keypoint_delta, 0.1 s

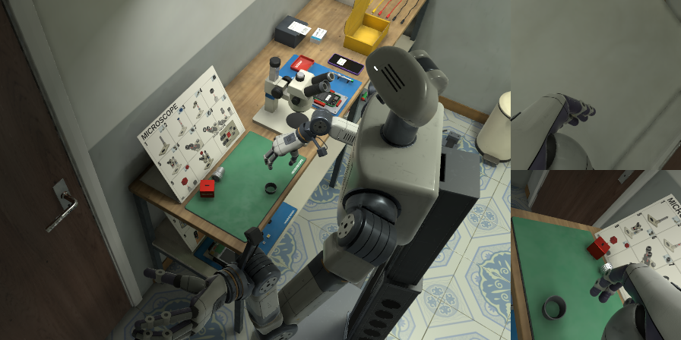R 138 1317 1043, -9 100 4, -98 -8 -21, 59, tips 15 9 125, 24 84 125, 7 84 125, -10 40 66, -22 39 59. L -149 760 314, -98 -17 0, -6 35 94, 96, tips 15 12 123, 21 -106 124, 4 -106 125, -13 -107 122, -28 -104 102. Base. Camera 2241, 3 79 61, 100 -4 0

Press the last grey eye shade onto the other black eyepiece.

R468539481512497491521507491t500501500i500500500m500500500r500500500l500500500 L500500500500500500500500500 B500500500
